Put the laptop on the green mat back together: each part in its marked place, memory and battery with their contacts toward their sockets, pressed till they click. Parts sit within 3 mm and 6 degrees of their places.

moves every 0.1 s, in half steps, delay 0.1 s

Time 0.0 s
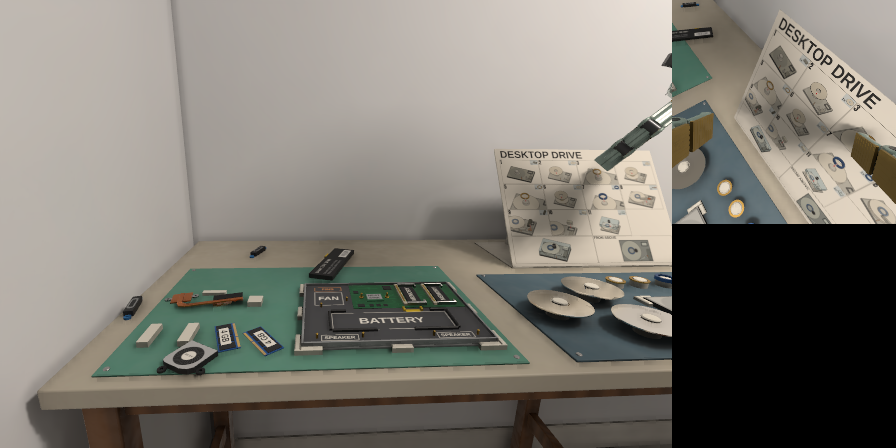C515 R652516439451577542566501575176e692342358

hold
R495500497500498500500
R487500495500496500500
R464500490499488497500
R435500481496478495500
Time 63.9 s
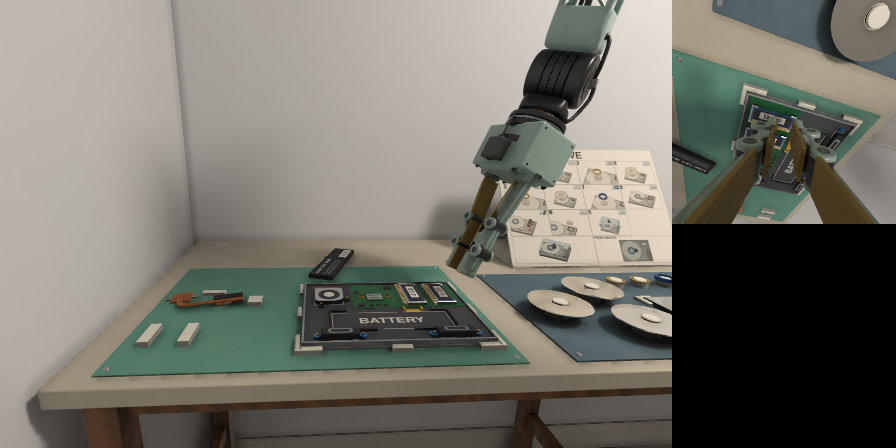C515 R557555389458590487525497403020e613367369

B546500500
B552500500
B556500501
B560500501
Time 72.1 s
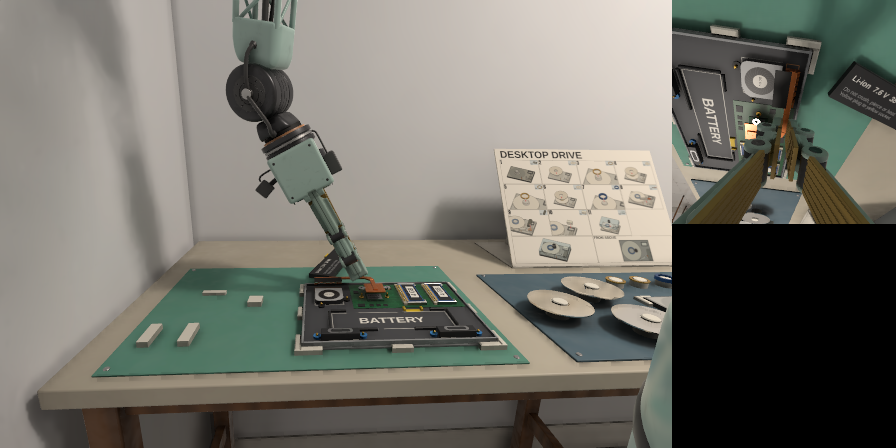C515 R513562398547588502495500600006e495375366

R500516500
R500512500
R500506500
hold
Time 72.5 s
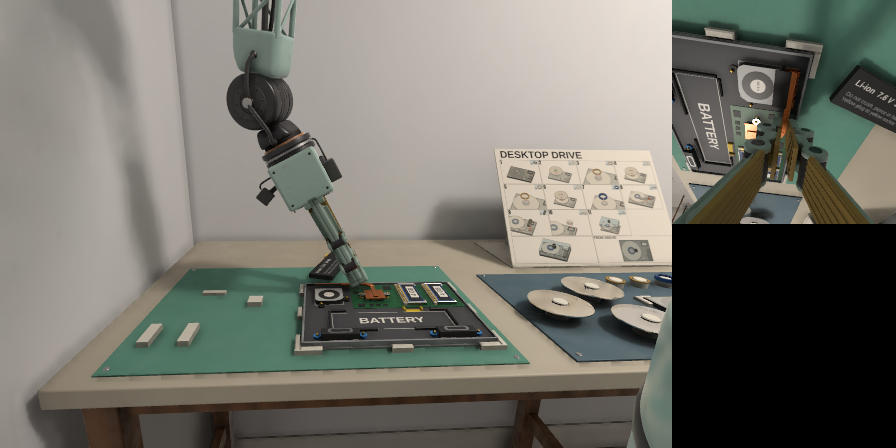C515 R513565398547588502495500600006e494377368

hold
R500500500500500500510
R500500500500500500509
hold
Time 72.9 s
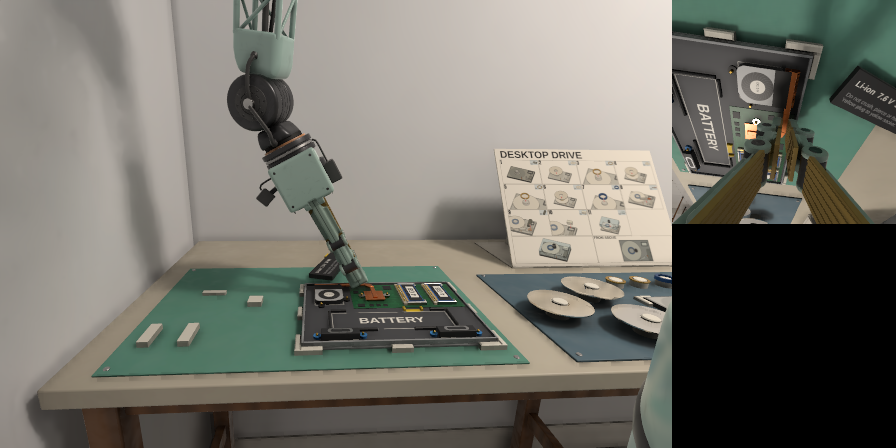C515 R513565398547588502495500600011e494377368

hold
R500498500
R500492500
R499480502500498500500
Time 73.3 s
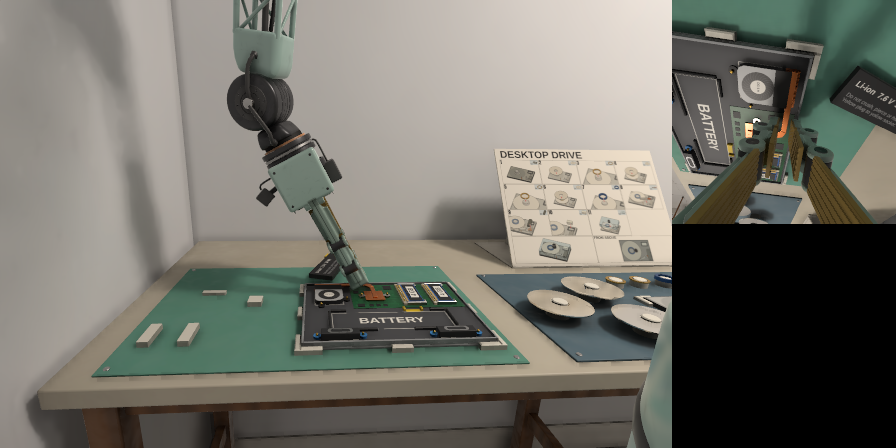C515 R513564398547588502495500600016e494377367

R496464512500490500500
R493454526500476500500
R488462548501454498500
R483480566502438496500
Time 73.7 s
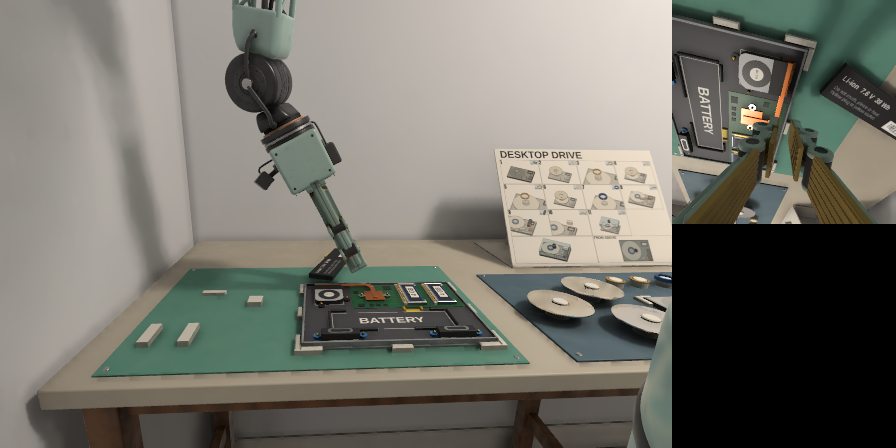C515 R512556404545588511476500597016e497370362

R481494574502430496500
R482498572504430497500
R480500567505434498500
R481500562505440498500
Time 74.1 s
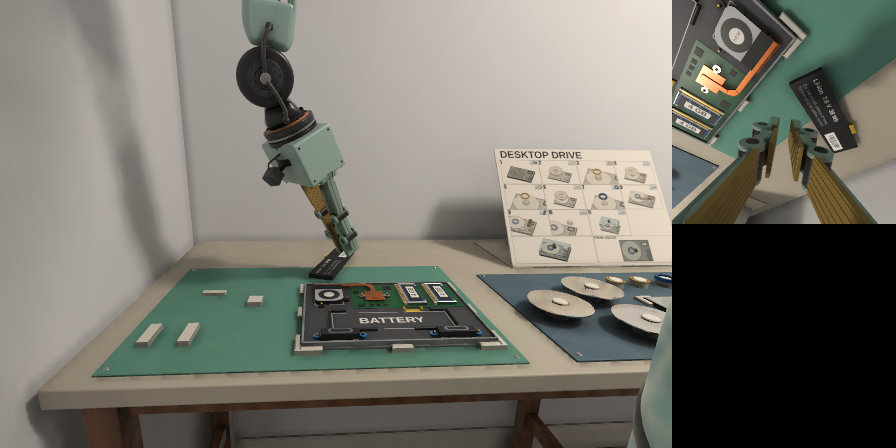C515 R508555419536587532433501574016e499369362

R483500557504444500500
R484500552504448500500
R486500547504452500500
R487502541504458502500
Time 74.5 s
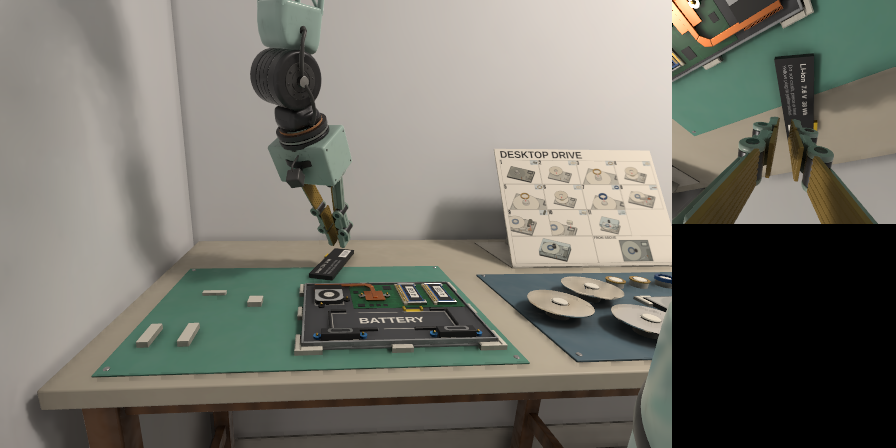C515 R505555431523586545410501544016e504369365

R490508531502468501500
R493518517502482501500
R496522507
R499518502
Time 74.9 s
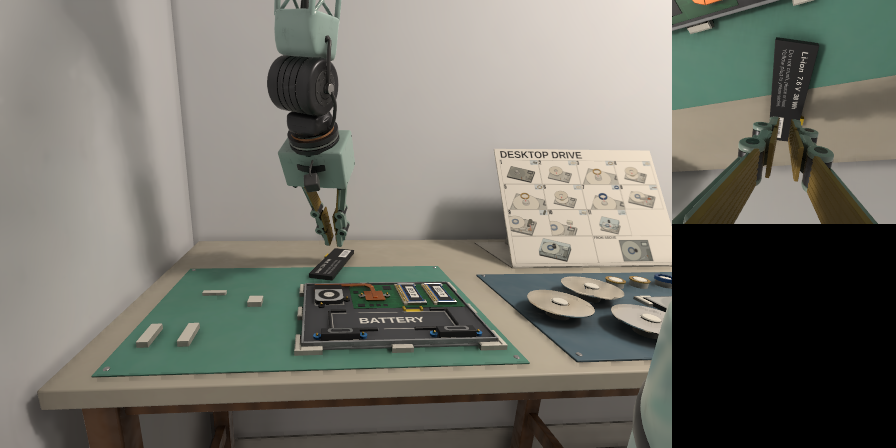C515 R503558435515586548404501529016e506371369

R500510500
hold
hold
hold
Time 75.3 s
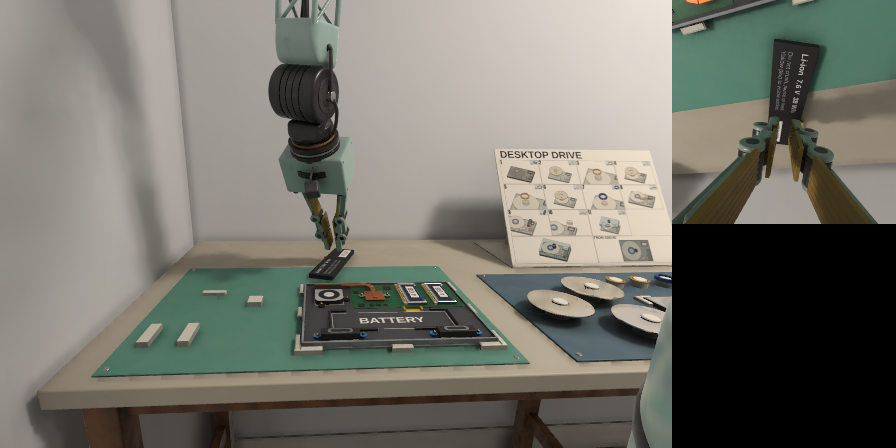C515 R503560435515586549404500529016e505372370

R500500500500498500540
R500500500500498500540
R500500500500500500540
R500500500500500500540
